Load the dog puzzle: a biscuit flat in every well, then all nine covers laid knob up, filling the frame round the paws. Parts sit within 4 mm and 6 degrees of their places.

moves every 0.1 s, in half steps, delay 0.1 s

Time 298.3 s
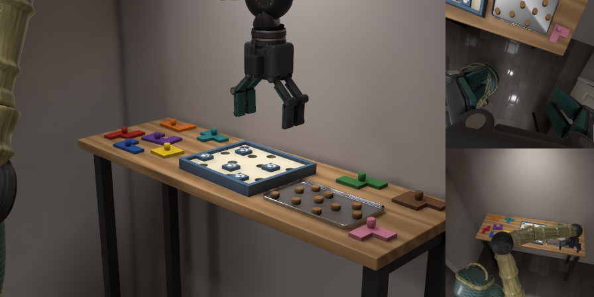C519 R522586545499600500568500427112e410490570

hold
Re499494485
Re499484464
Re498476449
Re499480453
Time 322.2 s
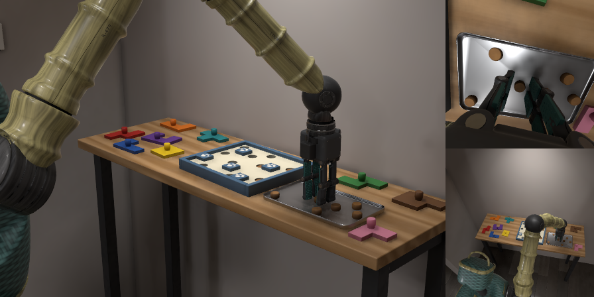C519 R555645596500600500560500420032e467504579

hold
hold
hold
R500498500500500500495
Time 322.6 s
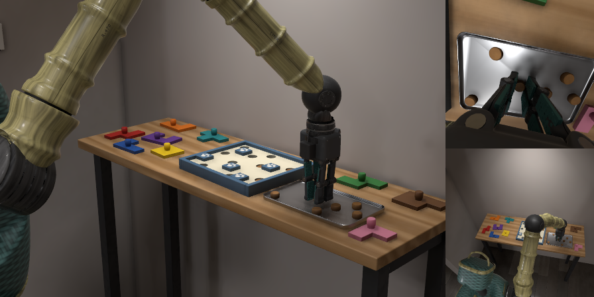C519 R555644596500600500560500420019e467504579

R499490502
R499478502
R492462504
R482454509
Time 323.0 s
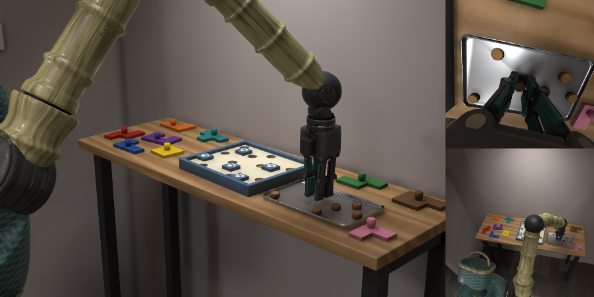C519 R555641596500600500560500420019e466503579

R462462525
R440478541e443482526
R423490555e434484535
R410496561e430484534
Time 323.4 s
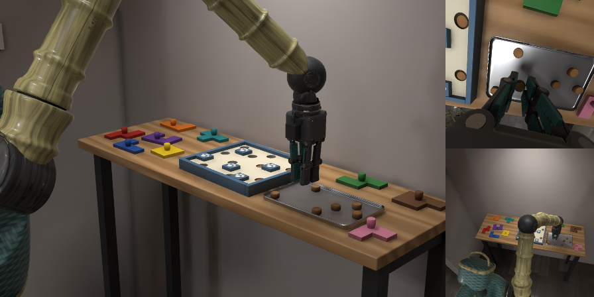C519 R545635603500600500560500420019e456499581

R406498562e429486531
R405500564e429488529
R407500564e428490527
R407500564e428492527
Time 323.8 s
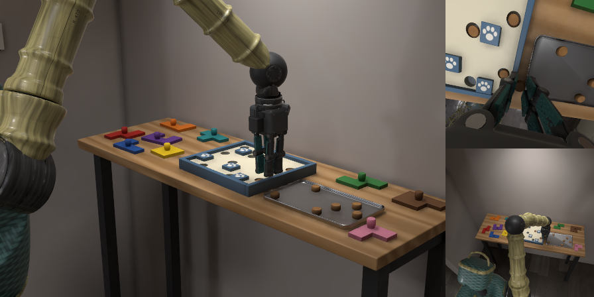C519 R525634616500600499560499420019e440496588

R411498559e431494524
R421498554e439496520
R443500540
R467500525
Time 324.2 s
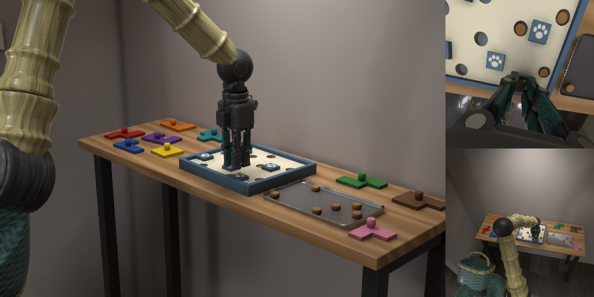C519 R506634629500600499560499420019e425495595

R486500510
R495500503
hold
hold
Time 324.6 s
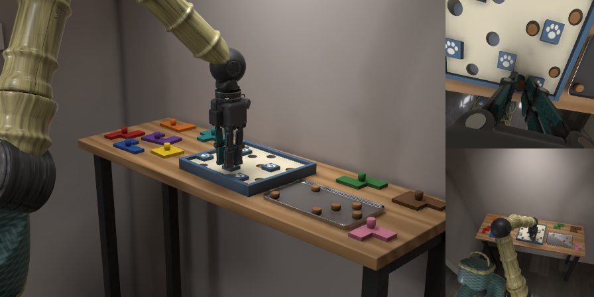C519 R504634631500600500560500420019e422495595

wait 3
R500502500
hold
R500500500
hold
hold
R500514500
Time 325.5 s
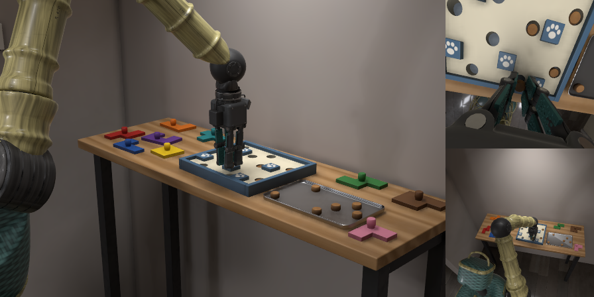C519 R504634631500600500560500420019e422495595

R500526500
R500524500
R500512500
R498504499
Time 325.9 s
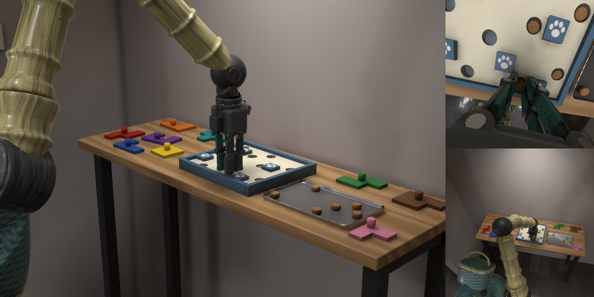C519 R504639631499600500560500420019e424496597

R500502500501500498513
hold
R500500500500500500500
hold
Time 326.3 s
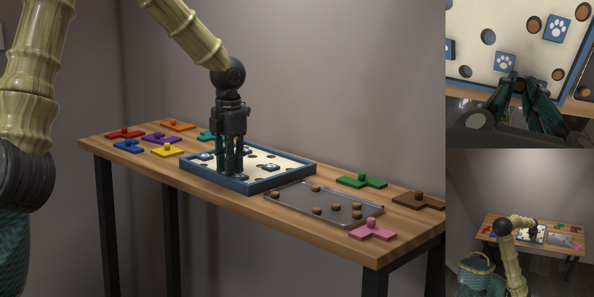C519 R504639631500600500560500420030e425496597

R499498502
R500490500
R503482499
R520480492
